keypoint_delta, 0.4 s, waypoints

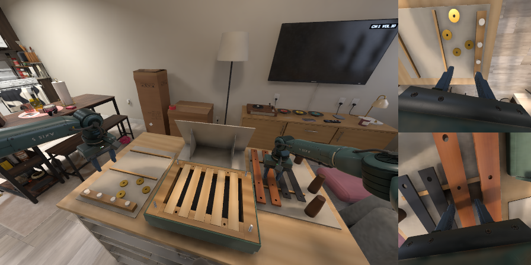R 366 540 460, 0 100 0, -96 0 28, 47. L -380 391 399, -13 99 7, -50 0 -87, 50. Base. Camera 582, 0 52 86, 100 0 0

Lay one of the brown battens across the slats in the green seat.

R500510500500499500500499500 L500500500 B500500500
